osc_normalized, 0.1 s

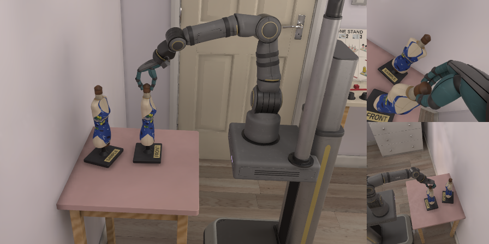R 503 10 1041, -1 1 -100, 96 -28 -1, 21, tips 13 22 104, 20 55 105, 5 56 105. Base. Camera 343 1286 1627, 1 -87 -50, -100 -3 3

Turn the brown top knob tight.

[-0.001, -0.001, -0.003, -0.002, -0.004, -0.295, 0.84, 0.000, 0.000, 0.000, 0.000, 0.000, 0.000, 0.000, 0.000, 0.000, 0.000, 0.000, 0.000]
